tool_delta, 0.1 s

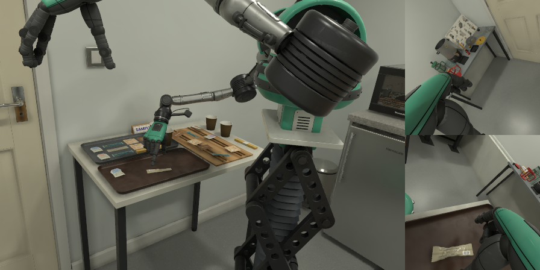R -139 510 1064, 0 100 -2, -25 -2 -97, 72, tips 15 -12 123, 15 106 124, 6 44 75, -10 40 66, -21 39 60. L -212 76 512, -1 100 0, 99 1 15, 96, tips 15 12 123, 21 -106 124, 4 -106 125, -13 -107 122, -28 -104 102. Base. Camera 576, 2 35 93, 100 -7 0

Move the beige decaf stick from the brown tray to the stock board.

R500500500500500507489t500508501i500488502m500500500r500500500l500500499 L500500500 B500500500
